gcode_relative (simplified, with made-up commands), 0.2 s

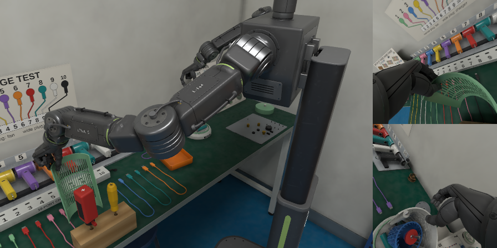R 514 -253 1062, -3 0 -100, 99 12 -3, 28, tips 13 19 104, 20 59 105, 5 60 105, -8 34 55, -19 34 49. L 524 520 1037, -9 -2 -100, -98 -18 10, 0, tips 14 -35 104, 20 -44 105, 5 -42 105, -8 -34 48, -18 -34 43. Base. Camera -168 928 1582, 44 -76 -48, -86 -52 2

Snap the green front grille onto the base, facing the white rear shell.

T2 G91 G1 X0.3 Y0.1 Z0.2 A0.0 B0.0 C0.0 S0.1
